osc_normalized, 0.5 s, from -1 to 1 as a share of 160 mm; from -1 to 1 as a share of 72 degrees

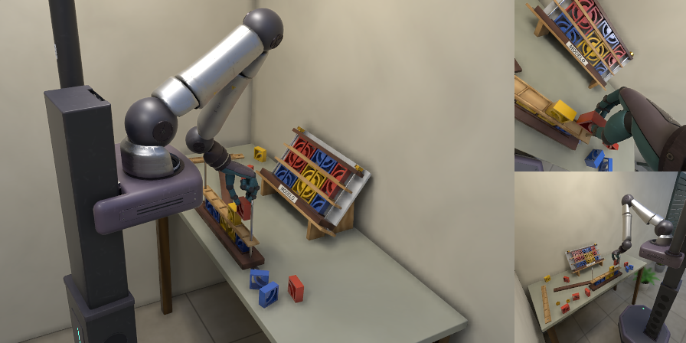R 375 99 189, 2 -22 -97, 99 -11 4, 18, tips 15 30 124, 23 63 126, 6 63 125, -10 42 56, -22 41 51. Base. Camera -363 -1013 960, 51 73 -45, 83 -56 4

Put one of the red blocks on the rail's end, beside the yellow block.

[0.000, -0.003, -0.232, 0.000, 0.000, 0.000, 0.93, 0.000, 0.000, 0.000, 0.000, 0.000, 0.000, 0.000, 0.000, 0.000, 0.000, 0.000, 0.000, 0.000, 0.000, 0.000, 0.000, 0.000, 0.000]
